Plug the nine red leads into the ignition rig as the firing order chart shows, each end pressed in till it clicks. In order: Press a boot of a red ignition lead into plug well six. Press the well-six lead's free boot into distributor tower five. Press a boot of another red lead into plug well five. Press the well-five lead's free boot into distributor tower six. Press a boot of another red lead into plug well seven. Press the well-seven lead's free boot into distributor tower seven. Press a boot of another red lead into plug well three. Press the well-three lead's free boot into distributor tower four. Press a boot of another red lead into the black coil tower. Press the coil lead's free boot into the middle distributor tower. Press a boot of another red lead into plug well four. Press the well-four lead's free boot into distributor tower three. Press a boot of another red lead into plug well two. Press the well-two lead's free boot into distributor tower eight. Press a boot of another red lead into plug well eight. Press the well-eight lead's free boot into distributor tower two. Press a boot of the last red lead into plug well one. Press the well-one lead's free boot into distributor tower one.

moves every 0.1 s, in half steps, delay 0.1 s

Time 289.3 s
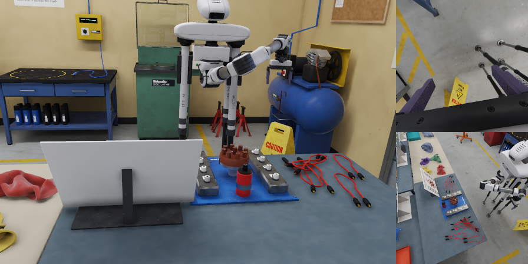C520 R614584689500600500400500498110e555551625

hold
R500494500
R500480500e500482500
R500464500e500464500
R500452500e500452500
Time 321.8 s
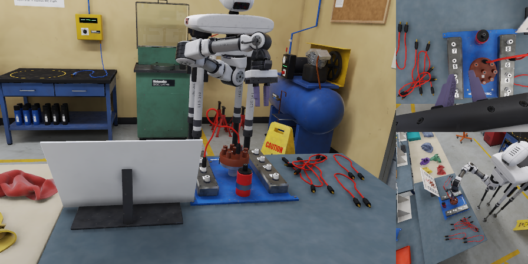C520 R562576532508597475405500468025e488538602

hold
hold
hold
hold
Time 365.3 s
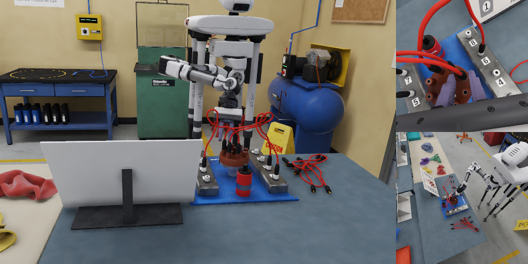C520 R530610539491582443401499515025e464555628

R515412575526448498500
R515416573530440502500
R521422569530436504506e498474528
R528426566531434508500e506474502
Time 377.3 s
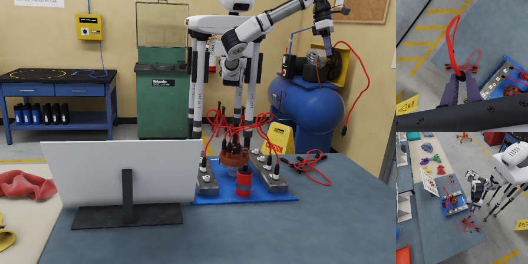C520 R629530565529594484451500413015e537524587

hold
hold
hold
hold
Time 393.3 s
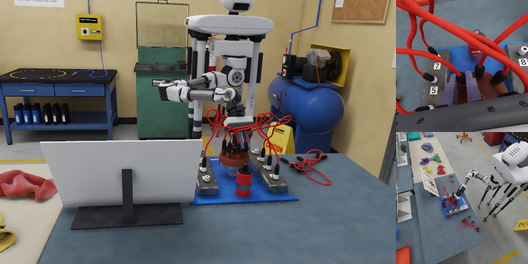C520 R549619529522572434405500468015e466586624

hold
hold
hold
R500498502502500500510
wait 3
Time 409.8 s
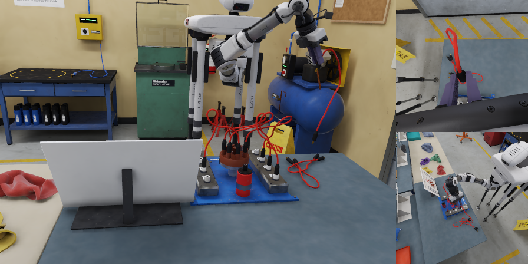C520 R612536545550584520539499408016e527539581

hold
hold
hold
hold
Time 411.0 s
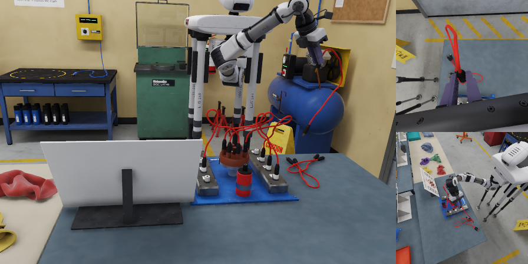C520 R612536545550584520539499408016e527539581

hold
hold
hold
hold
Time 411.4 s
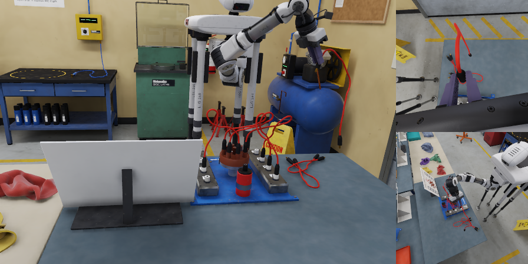C520 R612536545550584520539499408016e527539581

hold
hold
hold
hold
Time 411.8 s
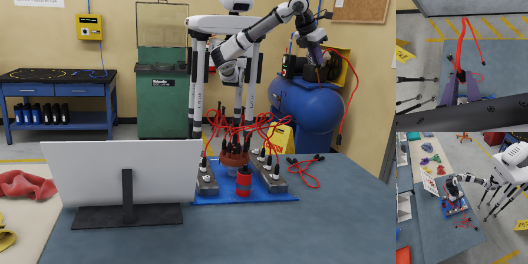C520 R612536545550584520539499408016e527539581

hold
hold
hold
hold
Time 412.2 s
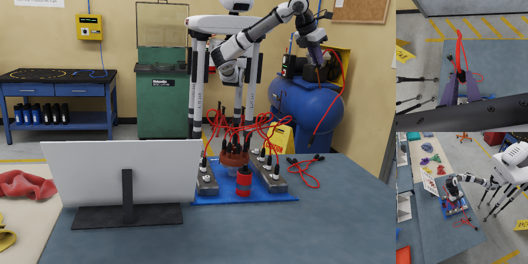C520 R612536545550584520539499408016e527539581

hold
hold
hold
hold
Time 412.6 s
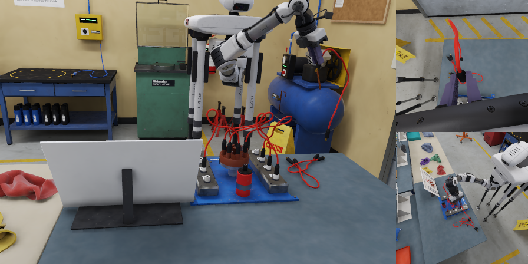C520 R612536545550584520539499408016e527539581

hold
hold
hold
hold
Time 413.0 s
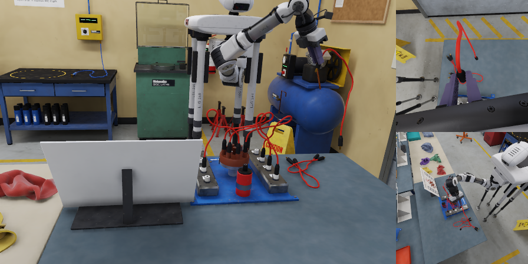C520 R612536545550584520539499408016e527539581

hold
hold
hold
hold
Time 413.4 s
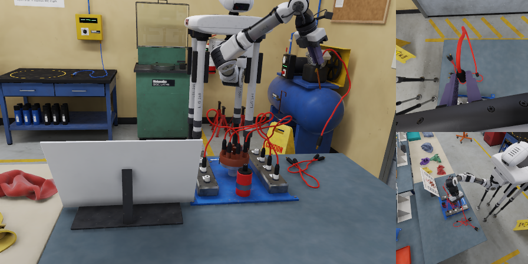C520 R612536545550584520539499408016e527539581

hold
hold
hold
hold
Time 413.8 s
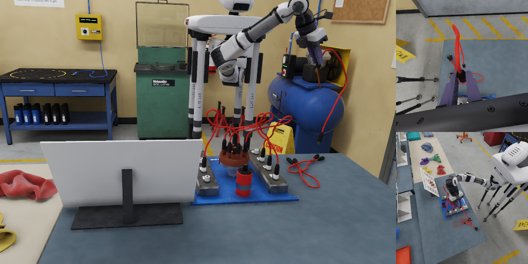C520 R612536545550584520539499408016e527539581

hold
hold
hold
hold
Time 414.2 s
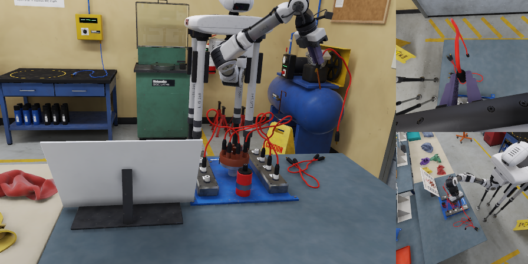C520 R612536545550584520539499408016e527539581

hold
hold
hold
hold
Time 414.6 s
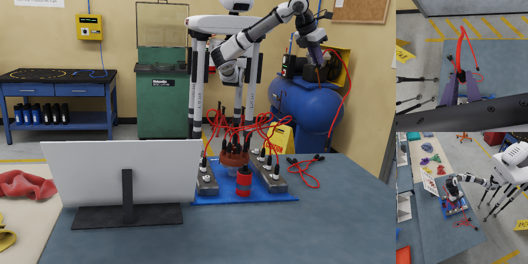C520 R612536545550584520539499408016e527539581

hold
hold
hold
hold
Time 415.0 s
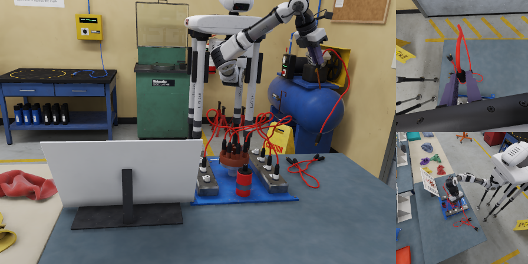C520 R612536545550584520539499408016e527539581

hold
hold
hold
hold
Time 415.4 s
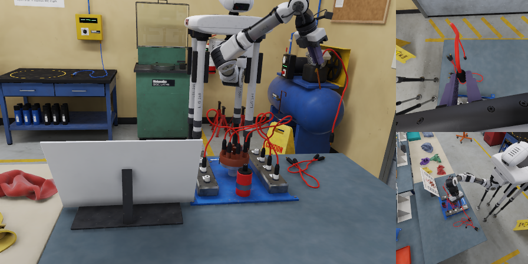C520 R612536545550584520539499408016e527539581

hold
hold
hold
hold
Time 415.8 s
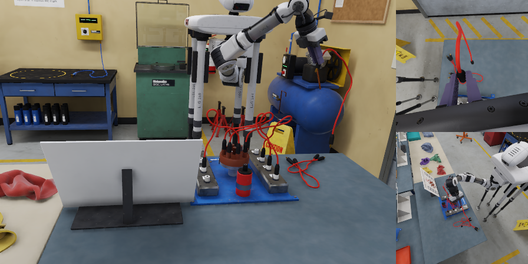C520 R612536545550584520539499408016e527539581

hold
hold
hold
hold
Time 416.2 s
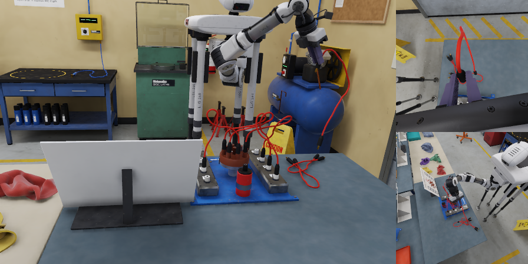C520 R612536545550584520539499408016e527539581

hold
hold
hold
hold
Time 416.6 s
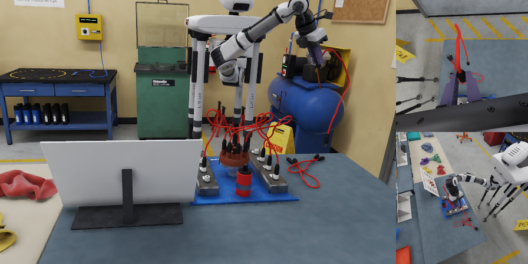C520 R612536545550584520539499408016e527539581

hold
hold
hold
hold
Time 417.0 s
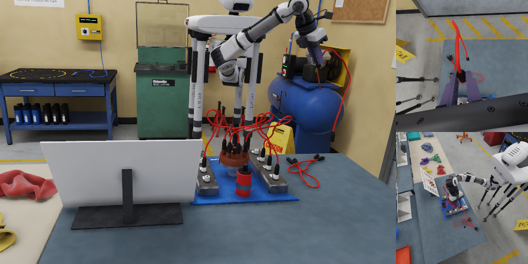C520 R612536545550584520539499408016e527539581

hold
hold
hold
hold
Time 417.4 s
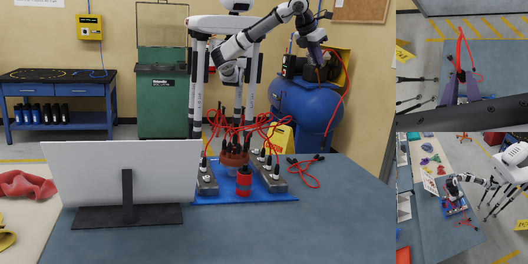C520 R612536545550584520539499408016e527539581

hold
hold
hold
hold
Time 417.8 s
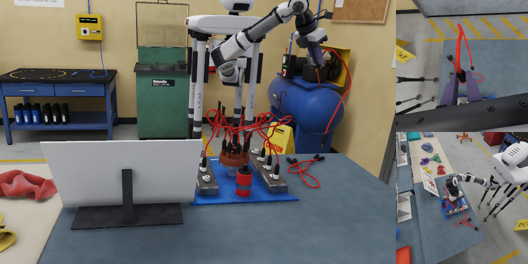C520 R612536545550584520539499408016e527539581

hold
hold
hold
hold
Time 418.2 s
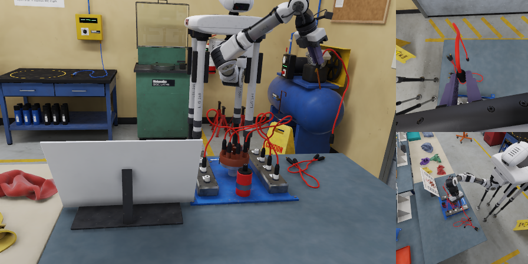C520 R612536545550584520539499408016e527539581

hold
hold
hold
hold
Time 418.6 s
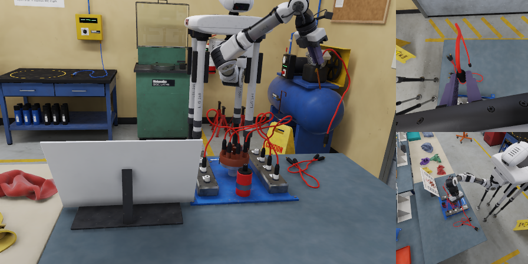C520 R612536545550584520539499408016e527539581

hold
hold
hold
hold
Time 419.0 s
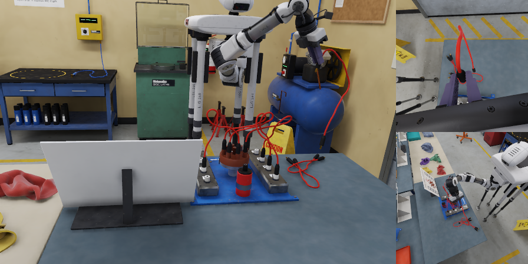C520 R612536545550584520539499408016e527539581

hold
hold
hold
hold
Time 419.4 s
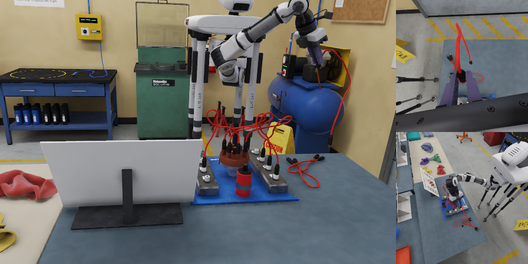C520 R612536545550584520539499408016e527539581

hold
hold
hold
hold
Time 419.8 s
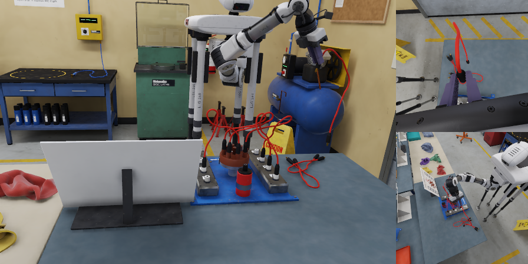C520 R612536545550584520539499408016e527539581

hold
hold
hold
hold
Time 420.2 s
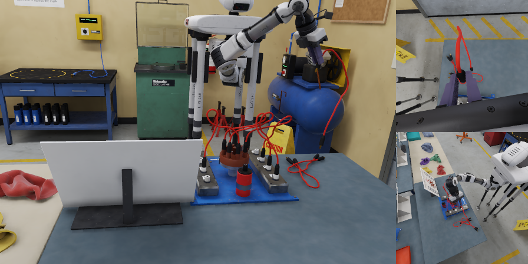C520 R612536545550584520539499408016e527539581

hold
hold
hold
hold
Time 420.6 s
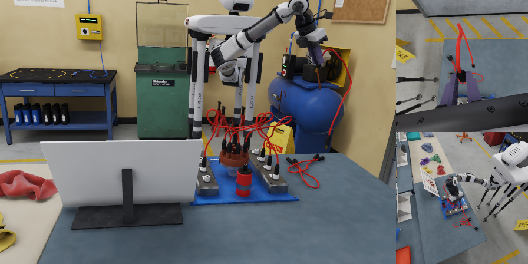C520 R612536545550584520539499408016e527539581

hold
hold
hold
hold
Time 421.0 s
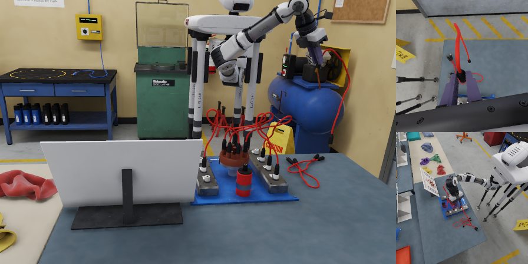C520 R612536545550584520539499408016e527539581

hold
hold
hold
hold
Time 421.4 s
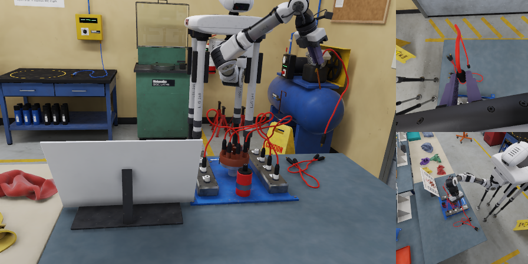C520 R612536545550584520539499408016e527539581

hold
hold
hold
hold
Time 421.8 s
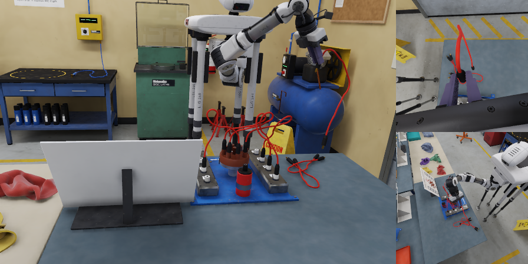C520 R612536545550584520539499408016e527539581

hold
hold
hold
hold
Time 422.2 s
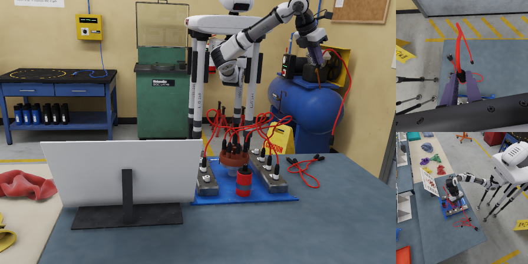C520 R612536545550584520539499408016e527539581

hold
hold
hold
hold
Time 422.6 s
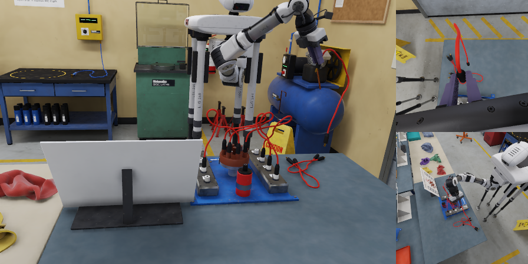C520 R612536545550584520539499408016e527539581

hold
hold
hold
hold
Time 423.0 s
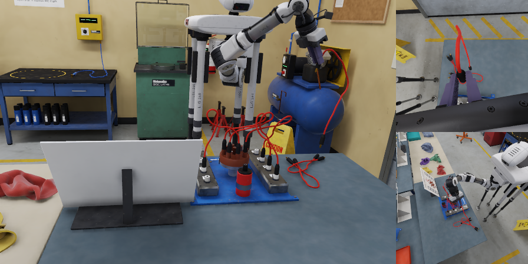C520 R612536545550584520539499408016e527539581

hold
hold
hold
R492522468500508504500
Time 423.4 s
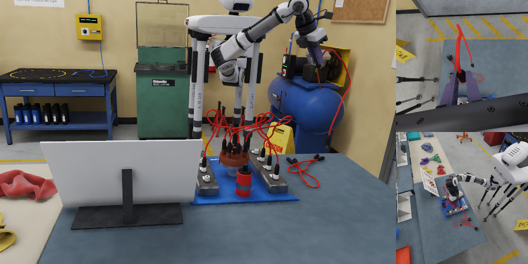C520 R612536545550584520539499408016e527539581

R486546435499516508500
R478566409497520510500
R471572402497522510500e508514493
R463576402497524508500e503516492
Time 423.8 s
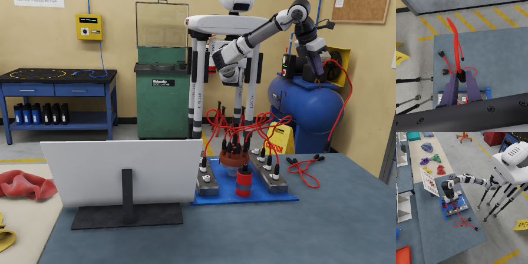C520 R609546531547587514529500404016e528542579

R454578405497522508500e501524492
R442582414498520506500e489532493
R433582422498520502500e476536494
R420582437498518498500e456542497
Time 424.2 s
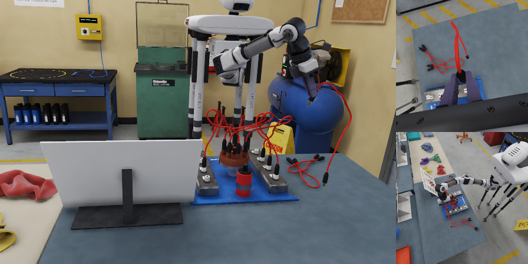C520 R599562512544589507514501401016e529546578

R410578450500514496500e446546504
R401576464500512494500e432550508
R396574475499510490500e423552515
R391570485499508488500
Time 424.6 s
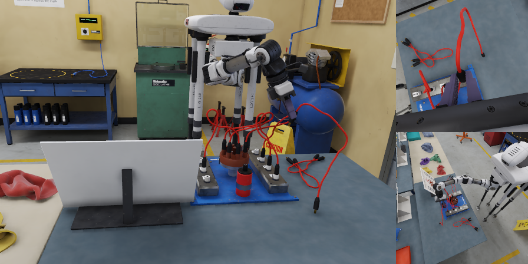C520 R580579502548588502503500400016e518556578

R389568493501506486500
R387568495501504484500
R391570493501504480500e442556530
R411568492500504470500
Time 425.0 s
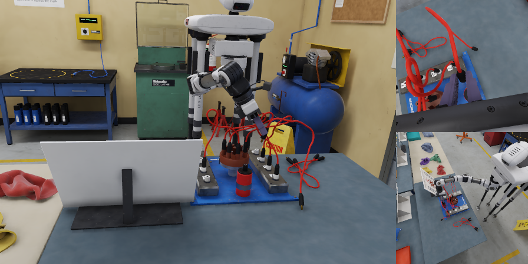C520 R557593501557582500499500400016e502569584

R435564492500504464500
R466560494500504470500
R488554497501502484500
R498534500500500494500
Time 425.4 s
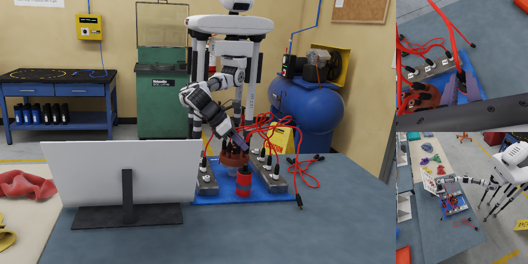C520 R545608499574568498497501400016e495584589

hold
hold
hold
hold
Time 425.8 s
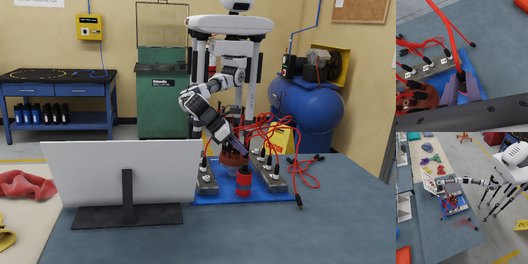C520 R545609499574567498497500400016e495585590

hold
hold
hold
hold
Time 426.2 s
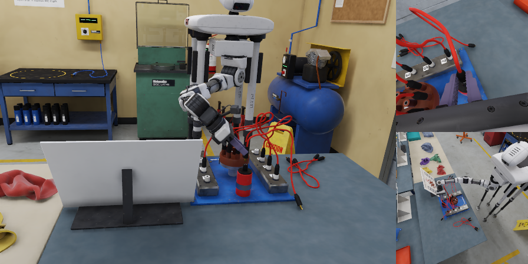C520 R545609499574567498497500400016e495585590

hold
hold
hold
hold
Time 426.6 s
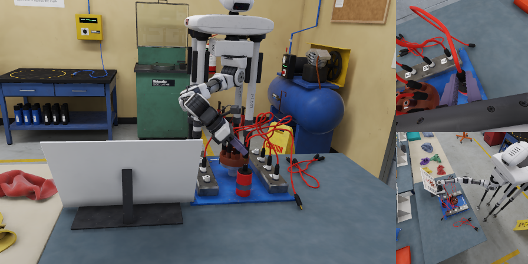C520 R545609499574567498497500400016e495585590

hold
R504508502496500500500
R506516504494500500500
R504520504
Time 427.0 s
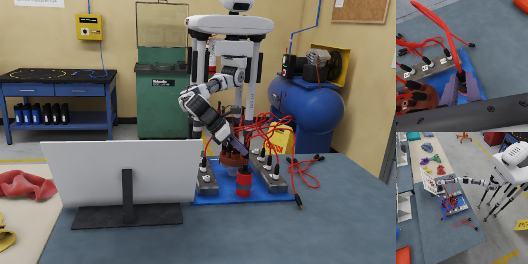C520 R545610499574567497497498400016e495586590

R500516502498500500500
R500520500
R500524500
R502528500
